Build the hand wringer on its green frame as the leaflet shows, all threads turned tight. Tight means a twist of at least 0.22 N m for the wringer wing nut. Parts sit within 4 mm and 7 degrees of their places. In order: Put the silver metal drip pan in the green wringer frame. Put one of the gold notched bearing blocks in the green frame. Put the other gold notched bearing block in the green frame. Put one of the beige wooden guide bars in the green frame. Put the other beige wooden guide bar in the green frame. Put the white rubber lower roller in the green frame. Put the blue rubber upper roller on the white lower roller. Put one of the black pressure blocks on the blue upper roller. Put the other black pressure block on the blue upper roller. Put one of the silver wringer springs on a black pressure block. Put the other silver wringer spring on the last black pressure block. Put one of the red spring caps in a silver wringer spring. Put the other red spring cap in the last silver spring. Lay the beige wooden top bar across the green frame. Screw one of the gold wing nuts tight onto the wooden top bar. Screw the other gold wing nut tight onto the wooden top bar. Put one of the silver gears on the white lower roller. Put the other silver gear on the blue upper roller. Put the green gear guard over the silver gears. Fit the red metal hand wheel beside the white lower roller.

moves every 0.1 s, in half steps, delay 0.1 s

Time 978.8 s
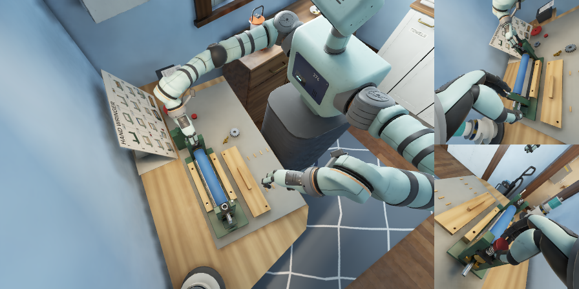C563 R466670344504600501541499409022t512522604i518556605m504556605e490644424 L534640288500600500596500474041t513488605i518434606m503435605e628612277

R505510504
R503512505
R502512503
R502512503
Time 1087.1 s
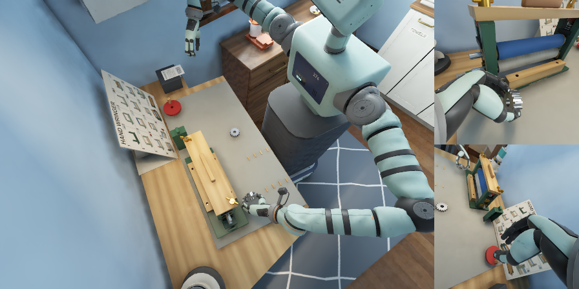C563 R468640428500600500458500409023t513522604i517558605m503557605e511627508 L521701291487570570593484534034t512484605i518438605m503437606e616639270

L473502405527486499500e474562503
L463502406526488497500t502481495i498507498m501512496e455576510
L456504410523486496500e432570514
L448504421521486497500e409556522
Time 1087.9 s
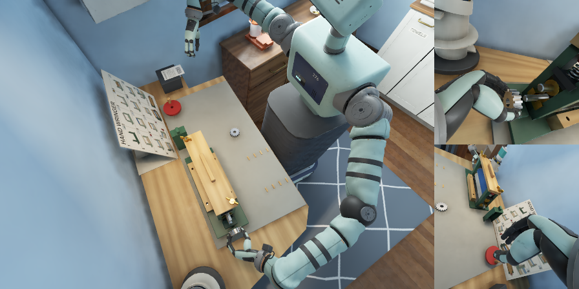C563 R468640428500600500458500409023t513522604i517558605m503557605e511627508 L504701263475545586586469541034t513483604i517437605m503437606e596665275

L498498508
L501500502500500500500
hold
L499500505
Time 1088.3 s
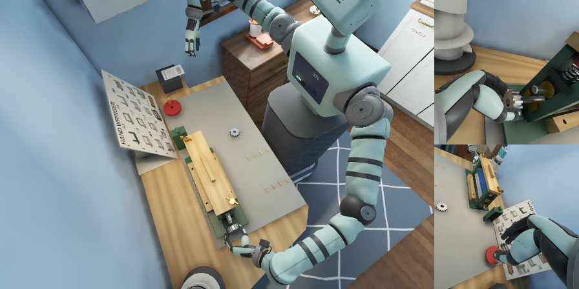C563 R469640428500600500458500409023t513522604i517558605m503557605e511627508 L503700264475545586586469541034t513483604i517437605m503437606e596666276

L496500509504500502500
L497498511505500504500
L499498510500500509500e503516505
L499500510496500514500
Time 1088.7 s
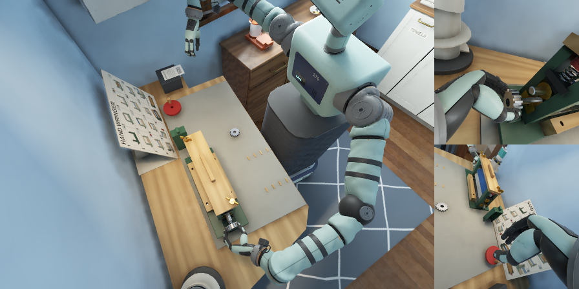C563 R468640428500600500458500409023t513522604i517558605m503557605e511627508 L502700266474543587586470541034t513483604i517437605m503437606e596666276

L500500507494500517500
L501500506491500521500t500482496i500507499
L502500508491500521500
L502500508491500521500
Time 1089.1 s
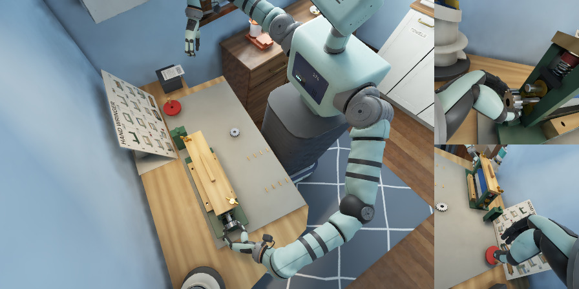C563 R468640428500600500458500409023t513522604i517558605m503557605e511627508 L502700267468544584590485542034t513484604i517437605m503437606e599671277

L502500508491500521500
L501500506494500517500
hold
hold
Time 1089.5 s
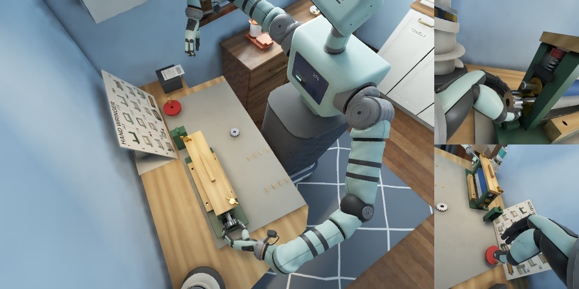C563 R468640428500600500458500409023t513522604i517558605m503557605e511627508 L501700269462544582591499542034t512484604i517438605m503437606e602676279

hold
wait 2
L502500503
hold
L501498502
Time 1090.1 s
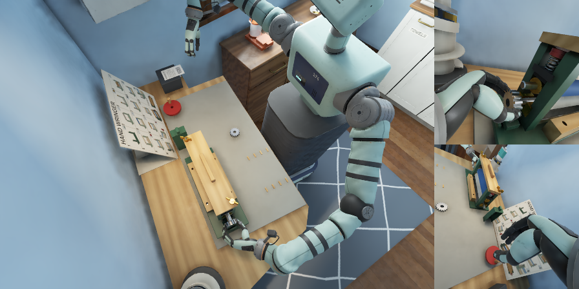C563 R468640428500600500458500409023t513522604i517558605m503557605e511627508 L501700269462544582591499542034t512484604i517438605m503437606e602676279

hold
L501500502
hold
L498500508
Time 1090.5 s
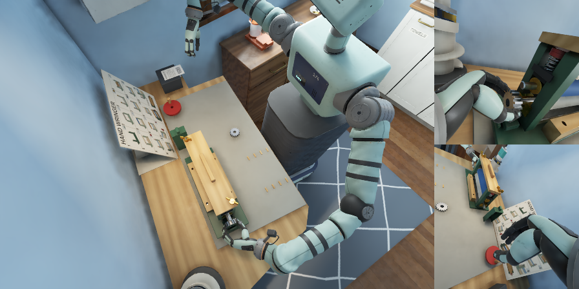C563 R468640428500600500458500409023t513522604i517558605m503557605e511627508 L501700269462544582591499542034t512484604i517438605m503437606e602676279

L495498515501500502500
L494498517
L494498517503500501500
L495498512
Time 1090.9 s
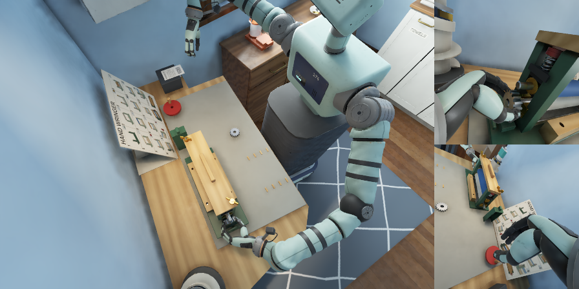C563 R468640428500600500458500409023t513522604i517558605m503557605e511627508 L500700271462543582591500542034t511484604i517438605m503437606e602677280

L500498507501500502500t503481495
L500498504
hold
Lt503484497i500505500m501510497
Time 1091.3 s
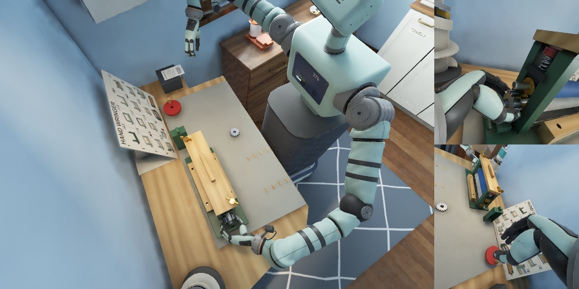C563 R468640428500600500458500409023t513522604i517558605m503557605e511627508 L499700272462542582591500543034t511484604i517438605m503437606e602678280

Lt501494499i500502500m500504499
L501500502t500501500i500499500m500499500
Lt500501500
Lt500501500i500498500m500498500
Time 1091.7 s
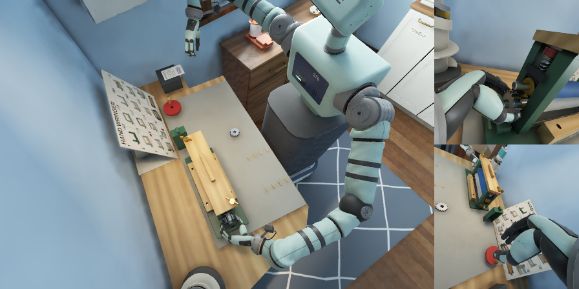C563 R468640428500600500458500409023t513522604i517558605m503557605e511627508 L499700272462542582591500542035t511485604i517438605m503437606e602678280

Lt500502500i500497500m500498500
Lt500505500i500494500m500495500
Lt501507500i500493500m500494500
Lt502505500
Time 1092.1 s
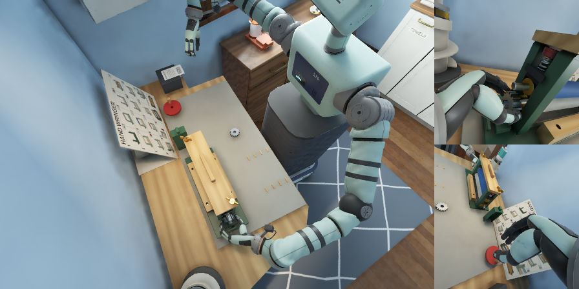C563 R468640428500600500458500409023t513522604i517558605m503557605e511627508 L499700273462542582591500542041t511487604i517435605m503434606e602678280

hold
L502500499
L509492483
L518480467t500501500i501499500m500499499
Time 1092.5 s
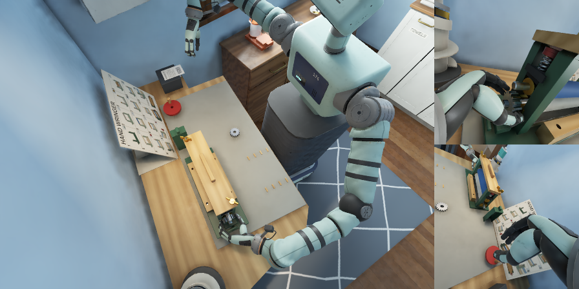C563 R468640428500600500458500409023t513522604i517558605m503557605e511627508 L499700272462542582591500542050t512492604i517430605m503429606e602678280

L519460468499500498500t500502500i501497500m500498499
L516442479496500498500
L511422499494498497500i500498500
L504404516494498497500
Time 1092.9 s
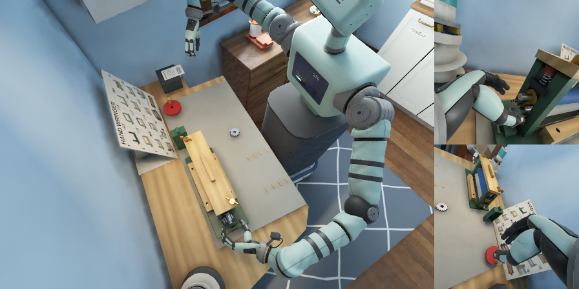C563 R468640428500600500458500409023t513522604i517558605m503557605e511627508 L503691266462543582591499542054t512493604i518427605m503428605e604672277

L503394521495498496500e519424473
L503394521494498494500
L503398526492498493500
L504398532490498494500
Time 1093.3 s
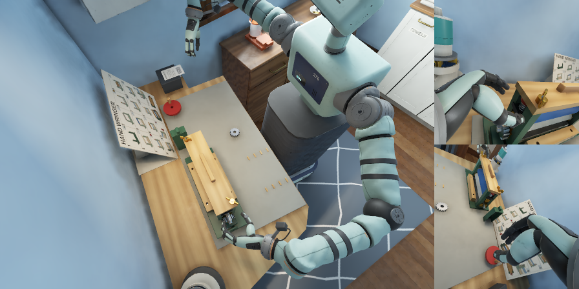C563 R469640428500600500458500409023t513522604i517558605m503557605e511627508 L503669270462549579590498544054t512494604i518427605m503427605e609657271

L504402544487498489500
L505408557482496485500
L505424573477496483500
L505444585473494481500
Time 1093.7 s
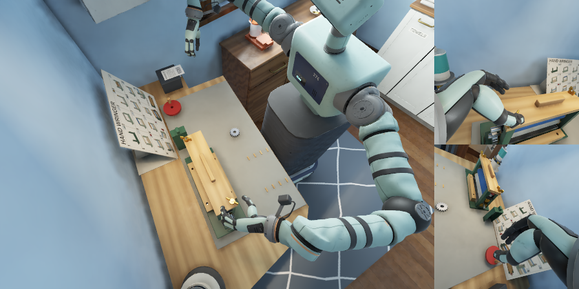C563 R468640428500600500458500409023t513522604i517558605m503557605e511627508 L503647279465560572588495547054t512494604i518427605m503427605e611640270

L506462587472492479500
L506478587473492476500
L506492587473492476500
L504500588472494479500
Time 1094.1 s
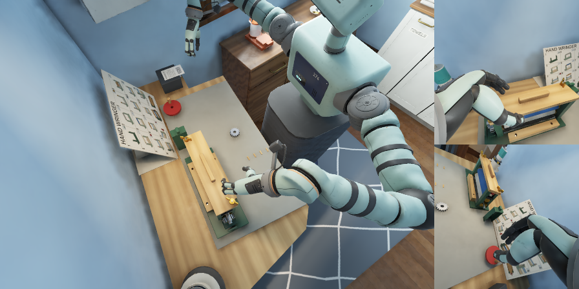C563 R468640428500600500458500409023t513522604i517558605m503557605e511627508 L504638298473579555584491553055t512494604i518427605m503427605e605628271

L504508588472494479500
L506516587471492477500
L506528587471492477500
L504538588473492476500
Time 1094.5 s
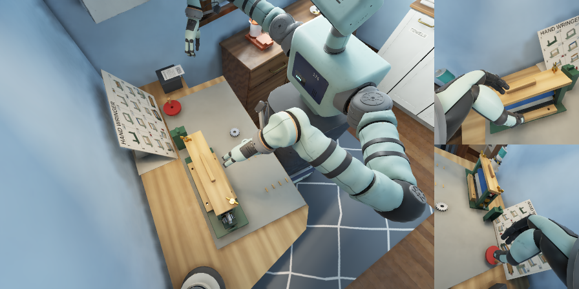C563 R468640428500600500458500409023t513522604i517558605m503557605e511627508 L505640316485593535579490560055t512494604i518427605m503427605e590620274

L503550586474492478500
L505562585472494479500
L504570580472494479500
L504576576476494482500
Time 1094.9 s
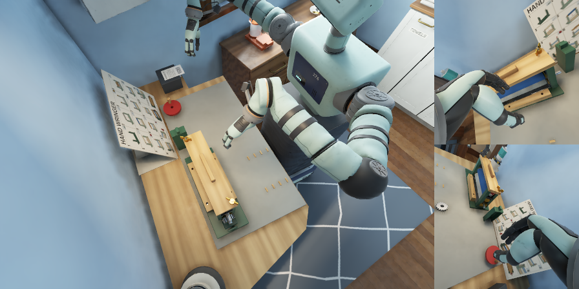C563 R468640428500600500458500409023t513522604i517558605m503557605e511627508 L506651335500599513574491567055t512494604i518427605m503427605e570612286

L506582570478494482500
L505586569478494482500e424504589
L504586567478494482500e430514595
L504584567479494484500e438518605
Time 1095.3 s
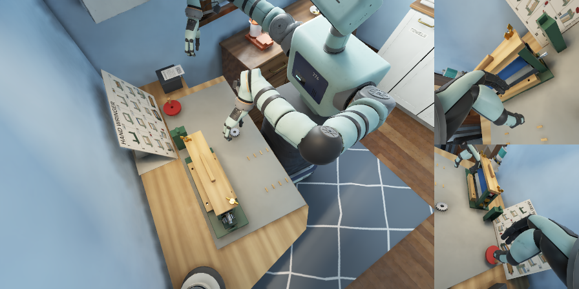C563 R468640429500600500458500409023t513522604i517558605m503557605e511627508 L506669351515599495569493572055t512494604i518427605m503427605e551611306

L506584568479494484500e446524611
L506584568479494484500e456528617
L504586564479496484500e469530619
L504586560480496486500
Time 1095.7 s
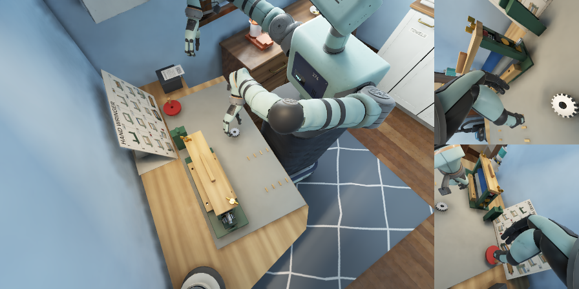C563 R468640429500600500458500409023t513522604i517558605m503557605e511627508 L507688365529593479565497576055t512494604i518427605m503427605e538617331

L504576544488496491500
L505564525494498494500
L503538510
L503514501
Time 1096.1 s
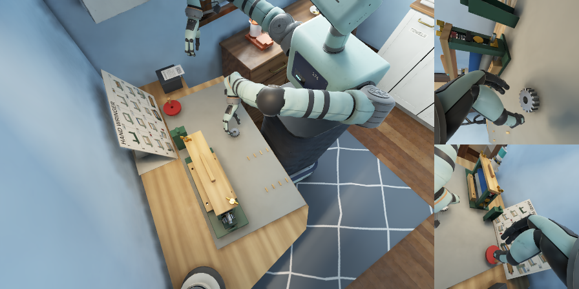C563 R468640429500600500458500409023t513522604i517558605m503557605e511627508 L507704375538587470562500578055t512494604i518427605m503427605e535628350

hold
hold
hold
hold
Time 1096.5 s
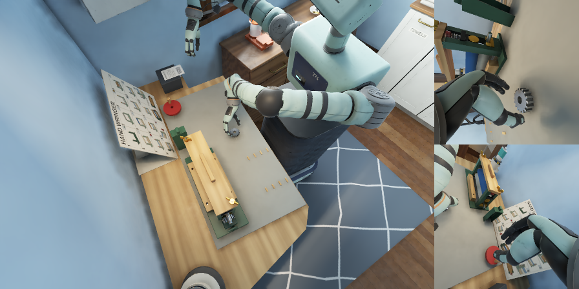C563 R468640428500600500458500409023t513522604i517558605m503557605e511627508 L507706375538588470562500578055t512494604i518427605m503427605e535629351

L502502499
L502502496
hold
hold
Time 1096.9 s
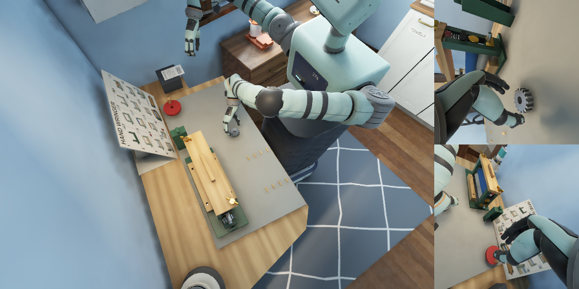C563 R468640429500600500458500409023t513522604i517558605m503557605e511627508 L507706375538588470562500578055t512494604i518427605m503427605e535629350

hold
L502518499
L502534499498500501500e499524503
L503532498e499528498
L503524498e499522494
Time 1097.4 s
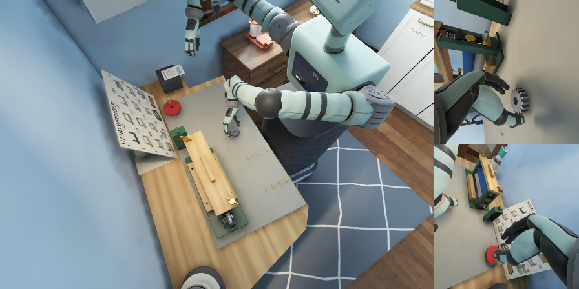C563 R468640429500600500458500409023t513522604i517558605m503557605e511627508 L507710375538587470562500578055t512494604i518427605m503427605e534632351

L502514499
L503506501
hold
Lt500497500i500504500m500503500
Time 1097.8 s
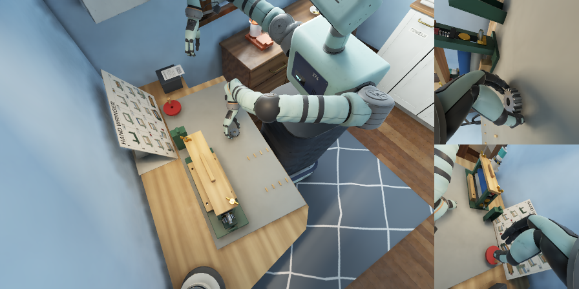C563 R468640429500600500458500409023t513522604i517558605m503557605e511627508 L507713375538587469562501578055t512494604i518427605m503427605e534636350

Lt500494500i500506500m500505500
hold
Lt500495500i500506500m500505500
Lt500496500i500505500m500505500
